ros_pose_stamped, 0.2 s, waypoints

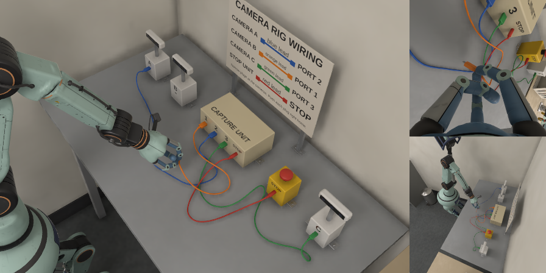R 447 -121 938, 56 -22 -79, 9 -94 33, 11, tips 0 28 100, 6 1 144, -6 1 144. Base. Camera 54 -809 2010, 37 51 -77, 81 -59 0
pose: {position: {x: 0.4467, y: -0.1213, z: 0.9375}, orientation: {x: 0.943, y: 0.092, z: 0.285, w: 0.147}}
gripper: {position: 0.0112}
thumb: {thumb_x: 0.0000, thumb_y: 0.0282, thumb_z: 0.1004}
index: {index_x: 0.0062, index_y: 0.0007, index_z: 0.1444}
middle: {middle_x: -0.0063, middle_y: 0.0011, middle_z: 0.1440}
base: {forward: 0.0000, left: 0.0000, turn_left: 0.000}

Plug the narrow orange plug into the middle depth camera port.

pose: {position: {x: 0.4497, y: -0.1042, z: 0.9392}, orientation: {x: 0.938, y: 0.067, z: 0.302, w: 0.155}}
gripper: {position: 0.0235}
thumb: {thumb_x: 0.0000, thumb_y: 0.0281, thumb_z: 0.1010}
index: {index_x: -0.0164, index_y: 0.0001, index_z: 0.1309}
middle: {middle_x: 0.0148, middle_y: -0.0015, middle_z: 0.1306}
base: {forward: 0.0002, left: 0.0000, turn_left: 0.000}
